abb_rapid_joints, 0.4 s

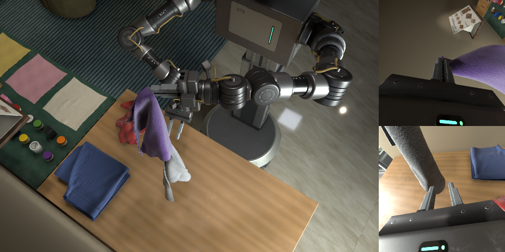R joints 70 32 -113 114 6 -69 -84, 576 -108 1058, 82 20 -55, 24 -97 1, 33. L joints 118 19 -92 67 -16 20 8, 706 -31 1652, 46 -88 -10, 15 18 -97, 3. Torso joints 933. Base. Camera 1091 356 2482, -37 -27 -89, -54 84 -3
T_ROB_R: MoveAbsJ [70.5,31.6,-113.0,113.9,6.0,-68.8,-84.4], vmax, fine, tool0;
T_ROB_R: g_MoveTo 32.6;
T_ROB_L: MoveAbsJ [118.4,19.5,-92.3,66.9,-16.2,19.9,8.2], vmax, fine, tool0;
T_ROB_L: g_MoveTo 3.2;
Set_torso [933.5];
Set_base [0.0,0.0,0.0];

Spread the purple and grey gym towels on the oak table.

T_ROB_R: MoveAbsJ [62.5,28.6,-97.7,111.6,-3.7,-80.4,-81.7], vmax, fine, tool0;
T_ROB_L: MoveAbsJ [118.6,14.2,-92.0,65.4,-17.2,13.9,9.3], vmax, fine, tool0;
T_ROB_L: g_MoveTo 0.0;
